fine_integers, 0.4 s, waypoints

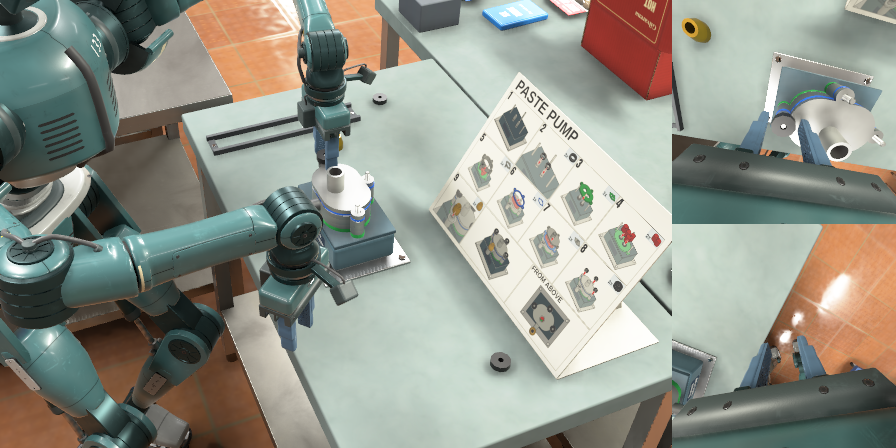R 537 -141 143, 0 0 -100, -7 -100 0, 37. L 414 249 134, 0 0 -100, 70 -72 0, 42. Base. Camera 879 -829 1044, -28 68 -68, 92 38 0
53668,-14130,14314,31370,-1090,58,3729,41398,24855,13385,29085,11784,32,4154,0,0,0

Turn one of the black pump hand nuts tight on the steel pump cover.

53667,-14121,14307,31368,-1089,57,3729,41348,24853,13385,24329,19830,42,280,-2,3,1
